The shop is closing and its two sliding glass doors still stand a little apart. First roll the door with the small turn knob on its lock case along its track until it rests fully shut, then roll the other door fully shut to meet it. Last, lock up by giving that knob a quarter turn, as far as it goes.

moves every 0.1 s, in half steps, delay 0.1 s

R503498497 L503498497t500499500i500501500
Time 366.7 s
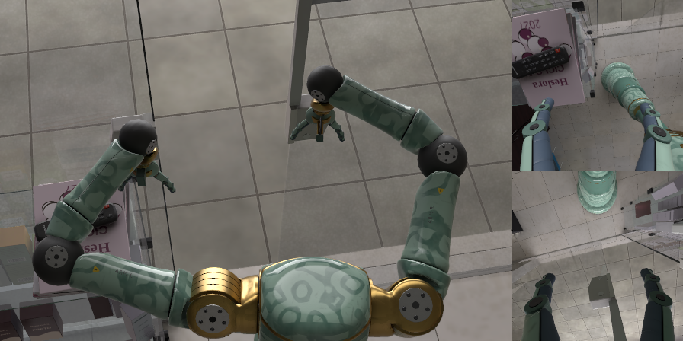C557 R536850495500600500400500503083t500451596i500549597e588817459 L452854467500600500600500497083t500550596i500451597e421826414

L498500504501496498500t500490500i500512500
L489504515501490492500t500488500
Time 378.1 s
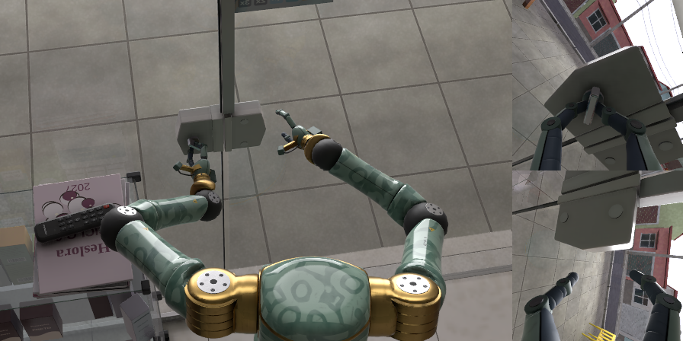C557 R524890528449545573474410536046t500476596i500533596e593869453 L473900524484510598542411516001t500500593i500488596e442860445

R539490458 L504498495515492400500
R536492461 L504498495513492410500e499516491
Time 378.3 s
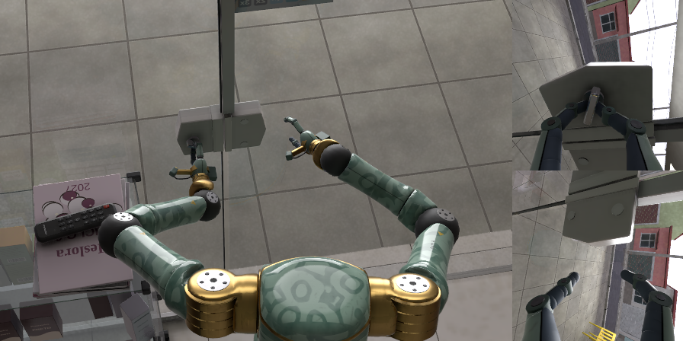C557 R528889524449544574474410536039t500476596i500526597e598870450 L472900523484510598508401511001t500501593i500488596e441862443

R532492464 L503498497513492421500
R525492471 L506498496511494437500
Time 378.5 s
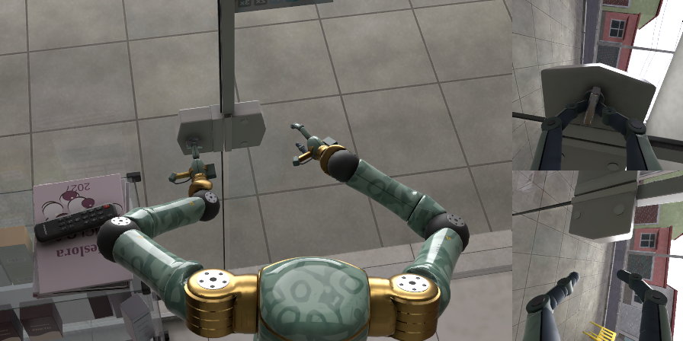C557 R530889521449545573474410536038t500476596i500524597e600870449 L472900523484510598486401508001t500501593i500488596e441863443

R517494479i500499500 L506498496508498456500
R510496487 L508498497504500474500
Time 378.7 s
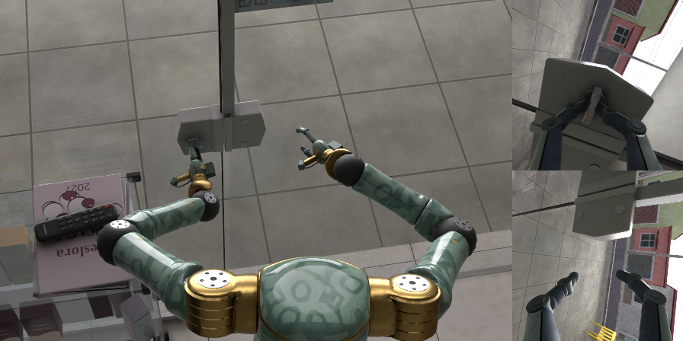C557 R532888518449544573474410536037t500476596i500524597e603870447 L472900523484510598466406504002t500501594i500488596e441864442

R508498492 L508498497
L508498497500500496500
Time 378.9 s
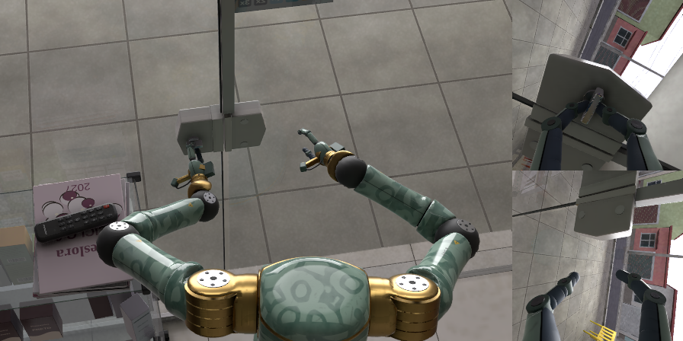C557 R533888517449545573474410536037t500476596i500524597e605870446 L472900523484510598459409503002t500501594i500488596e440865441

hold
hold
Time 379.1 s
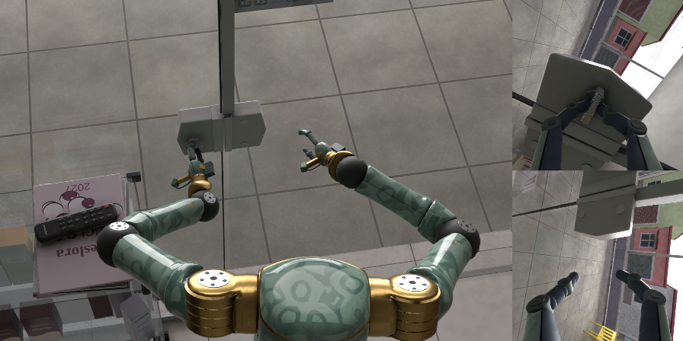C557 R533888517449545573474410536037t500476596i500523597e605870446 L472900523484510598459409503002t500502594i500489596e440865441

hold
hold
R504496495
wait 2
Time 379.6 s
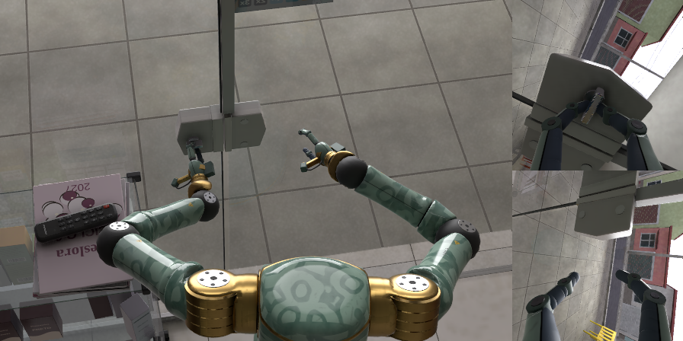C557 R533888517449545573474410536037t500476596i500523597e605870446 L472900523484510598459409503002t500502594i500489596e440865441

hold
Lt500488493i500522488
Lt500500501i500501500
L509498495t500502500i500498500
